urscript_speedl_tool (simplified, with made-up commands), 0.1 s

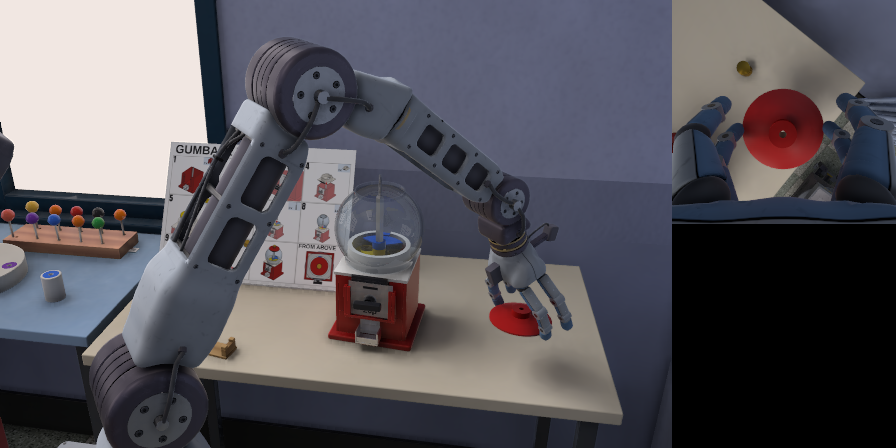R 324 610 989, 35 92 18, 46 0 -89, 118, tips 18 -67 147, 18 67 147, -18 56 148, -18 -59 148. Base. Camera 728, -1 41 91, 100 1 0

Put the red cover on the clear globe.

speedl(in_tool([0.025, -0.137, -0.185, 0.09, -0.02, -0.15]), a=5)
rq_move(17)
set_thumb([0.000, 0.000, 0.000])
set_index([0.000, 0.000, 0.000])
set_middle([0.000, 0.000, 0.000])
set_ring([0.000, 0.000, 0.000])
set_base([0.000, 0.000, 0.00])
